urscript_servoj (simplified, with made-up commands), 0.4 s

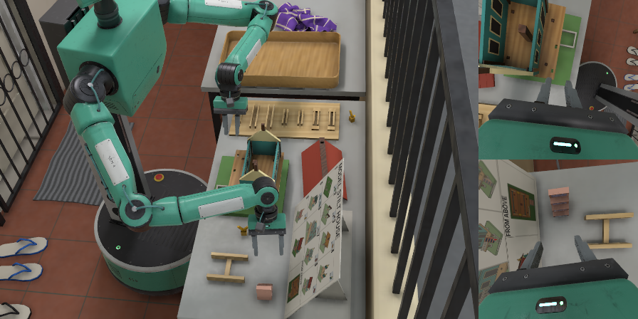R joints 55 40 -59 79 -138 96 101, 693 -388 91, 12 -34 -93, -95 -32 0, 66. L joints 72 29 -86 122 -110 75 14, 439 -12 178, 7 -34 -94, -98 -20 0, 28. Torso joints 660. Base. Camera 1069 -1310 1595, -29 61 -74, 94 34 -8
right: servoj([0.9676, 0.6947, -1.0274, 1.3719, -2.4037, 1.6689, 1.7634])
right: rq_move(102)
left: servoj([1.2651, 0.5139, -1.4981, 2.1363, -1.9247, 1.3021, 0.2376])
left: rq_move(190)
set_torso([0.660])
set_base([0.000, 0.000, 0.0000])

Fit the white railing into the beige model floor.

right: servoj([0.9676, 0.6943, -1.0274, 1.3711, -2.4039, 1.6684, 1.7631])
left: servoj([1.2193, 0.7689, -1.5188, 2.3438, -1.9558, 1.2768, 0.1987])
set_base([0.000, 0.000, -0.0002])
